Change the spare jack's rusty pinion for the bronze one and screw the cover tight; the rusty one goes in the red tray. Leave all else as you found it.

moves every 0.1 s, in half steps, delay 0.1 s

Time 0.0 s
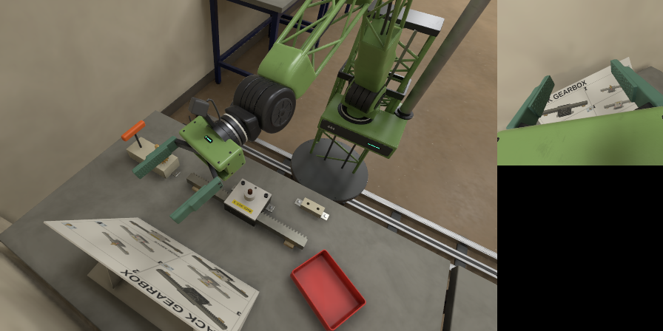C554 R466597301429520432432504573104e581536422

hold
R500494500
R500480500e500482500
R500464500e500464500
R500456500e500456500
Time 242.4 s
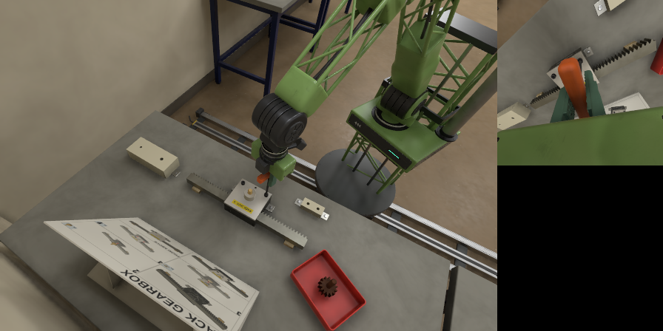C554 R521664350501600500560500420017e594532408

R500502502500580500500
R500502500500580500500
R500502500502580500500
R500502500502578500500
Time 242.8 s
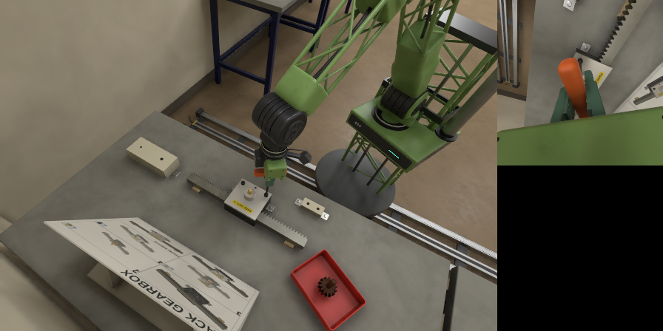C554 R521664350501600499503499400017e594532408

R500502502500578500500
R500502502500580500500
R500502500500580500500
R500502500502580500500
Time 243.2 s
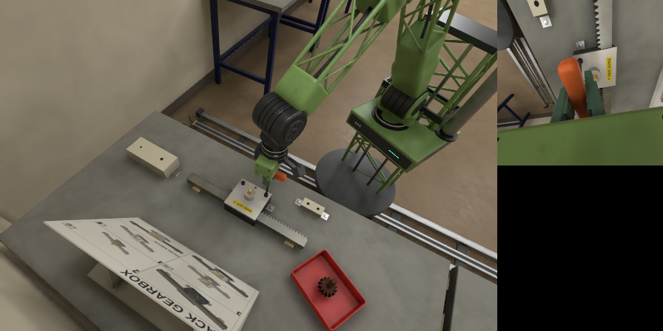C554 R521664350501600499445499416017e594532409

R500502500500580500500
R500502500500580500500
R500502500500580500500
R500502500500580500500
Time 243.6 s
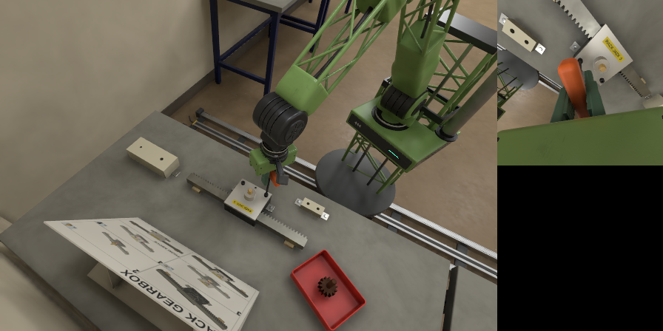C554 R521664350500600499404500470017e594532408

R500502500500576500500
R500502500500562500500
R500500500500542500500
R500492500500516500500
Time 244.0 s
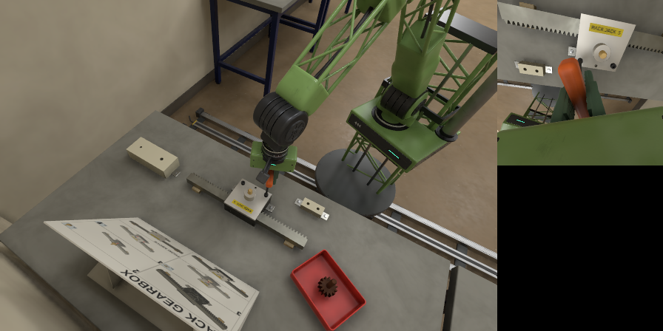C554 R521664350500600499402500521017e594532409

R500484500502486500500
R500486500500454502500
R500496500500430500500
R500500500500422500500
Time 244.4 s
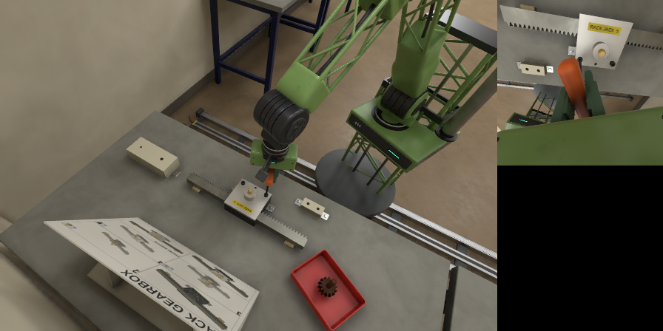C554 R521662350500600499400500502017e595531409

R498498500500422500500
R500498500500422500500
R500500500500422500500
R500500500500422500500
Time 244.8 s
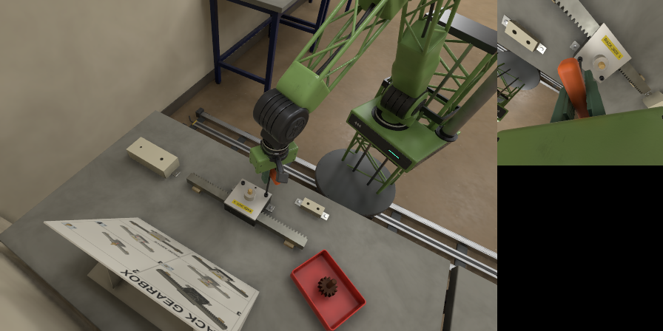C554 R521662350500600499417500445017e595531409

R500500500500420500500
R500500498500420500500
R500500500500422500500
R500500500500422500500
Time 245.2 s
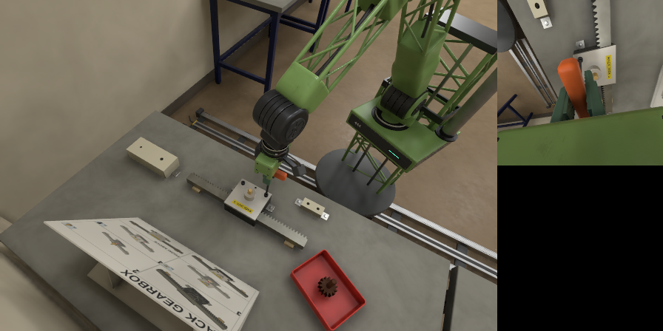C554 R521662350501600500456500410017e595531409

R498500500500420500500
R500498500500418500500
R500500500500418500500
R500500498500418500500
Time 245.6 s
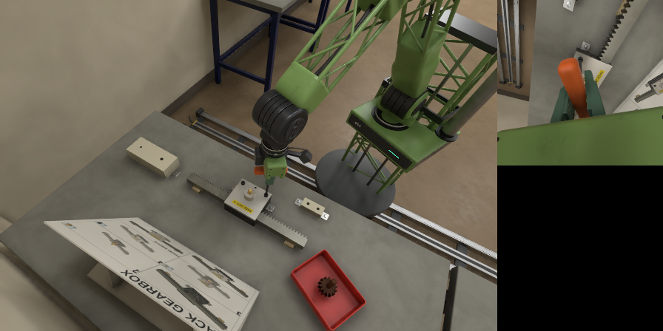C554 R521662350501600500524500403017e595531409

R500500498500418500500
R500500500500418500500
R500500500500420500500
R500500500500420500500
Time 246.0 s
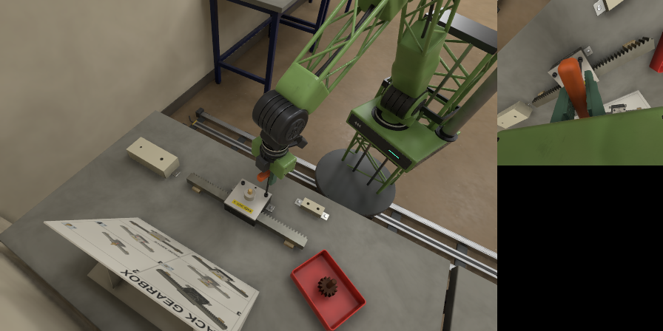C554 R521662350501600500576500435017e595532409

R500500500500418500500
R500500500500418500500
R500500500500418500500
R502500500500418500500
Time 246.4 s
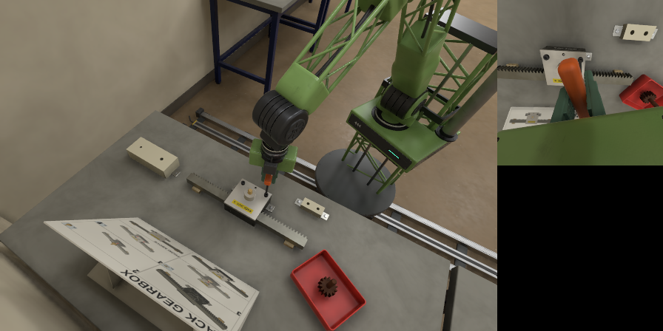C554 R521662350500600501600500492017e595532408

R502498500500420500500
R500498500500420500500
R500500500500420500500
R500500500500422500500
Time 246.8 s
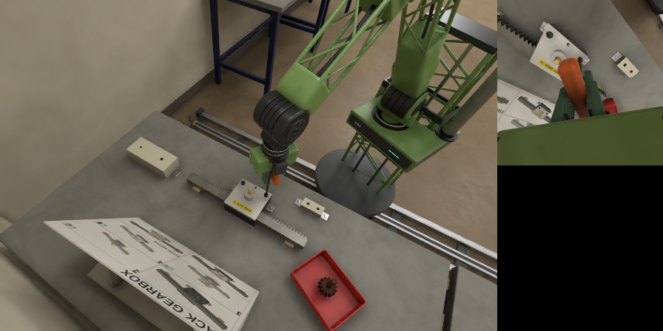C554 R521661350500600501589500545017e595532408

R500500500500422500500
R500500500498422500500
R500500500498422500500
R500498502500422500500
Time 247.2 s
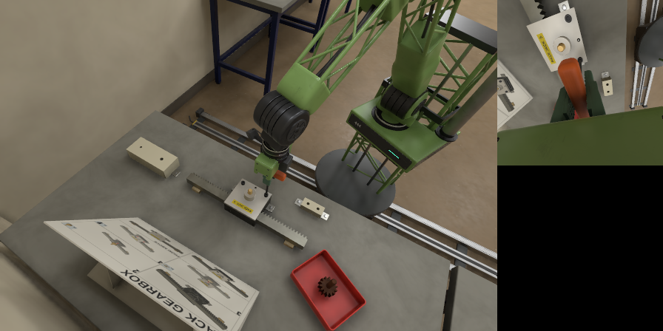C554 R521662350500600500548500588017e595531409

R500500500500420500500
R500500500500420500500
R500500500500422502500
R500502500500444500500
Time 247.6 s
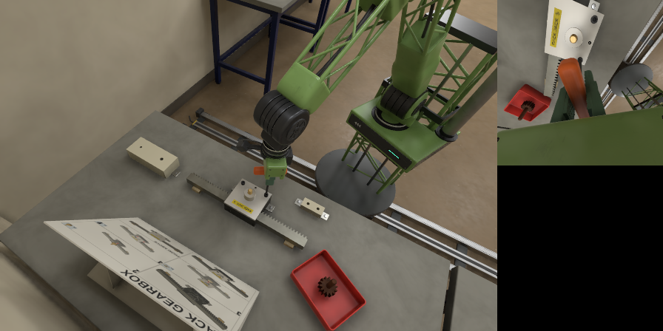C554 R521662350500600500482500598017e595531409

R500508500500476500500
R500512500500494500500
R502510500
hold
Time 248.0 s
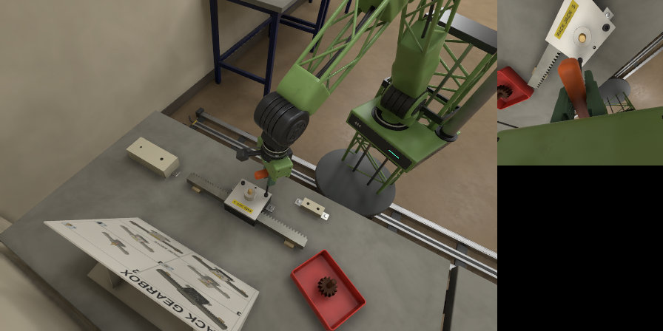C554 R521663350500600500464500593017e594532408

R500502500
hold
hold
R500502500500534500500
R500502500500568500500
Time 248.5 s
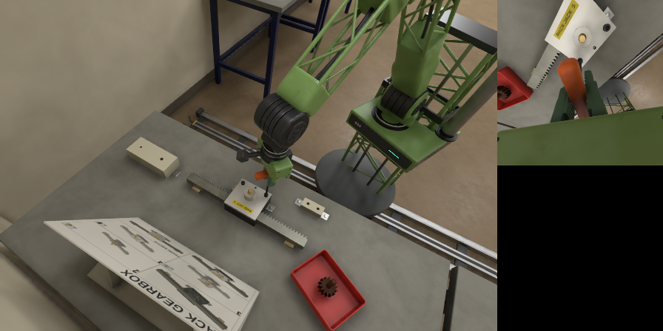C554 R521664350500600500464500593017e594532408

R500502500500580500500
R500502500500580500500
R498502500500580500500
R498502500500580500500
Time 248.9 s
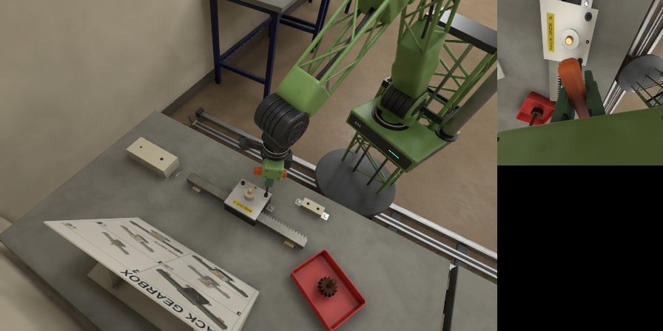C554 R521664350499600500527500596017e594532408

R498502500500580500500
R500502500500580500500
R500502500502580500500
R500502500502580500500
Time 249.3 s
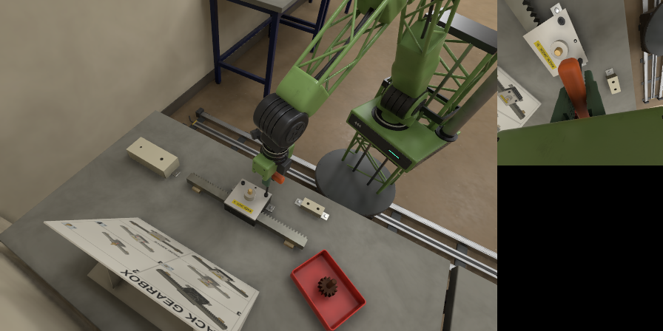C554 R521664350500600500577500563017e594532408

R498502500500580500500
R498502500500580500500
R498502500502578500500
R500502500502578501500
